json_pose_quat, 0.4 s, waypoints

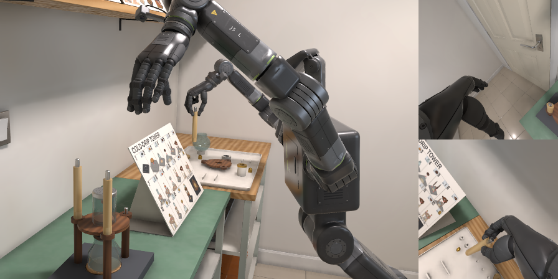R 408 -485 285, 4 0 -100, 99 13 4, 11, tips 15 33 124, 24 59 126, 6 58 125, -10 42 56, -22 42 51. L 519 479 468, 0 0 -100, -47 -88 0, 96, tips 15 12 123, 21 -106 124, 4 -106 125, -13 -107 122, -28 -104 102. Base. Camera 456 1309 597, -6 -97 -23, -100 5 6
{"right": {"position": [0.408, -0.485, 0.285], "rotation": [0.014, 0.660, 0.751, 0.011], "gripper": 0.011, "thumb": [0.015, 0.033, 0.124], "index": [0.024, 0.059, 0.126], "middle": [0.006, 0.058, 0.125], "ring": [-0.010, 0.042, 0.056], "little": [-0.022, 0.042, 0.051]}, "left": {"position": [0.519, 0.479, 0.468], "rotation": [0.002, -0.970, 0.244, -0.001], "gripper": 0.096, "thumb": [0.015, 0.012, 0.123], "index": [0.021, -0.106, 0.124], "middle": [0.004, -0.106, 0.125], "ring": [-0.013, -0.107, 0.122], "little": [-0.028, -0.104, 0.102]}, "base": [0.000, 0.000, 0.000]}

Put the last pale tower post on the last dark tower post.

{"right": {"position": [0.399, -0.385, 0.320], "rotation": [0.013, 0.673, 0.739, 0.013], "gripper": 0.000, "thumb": [0.018, 0.055, 0.117], "index": [0.021, 0.046, 0.121], "middle": [0.005, 0.049, 0.120], "ring": [-0.010, 0.042, 0.057], "little": [-0.021, 0.041, 0.051]}, "left": {"position": [0.519, 0.480, 0.468]}}
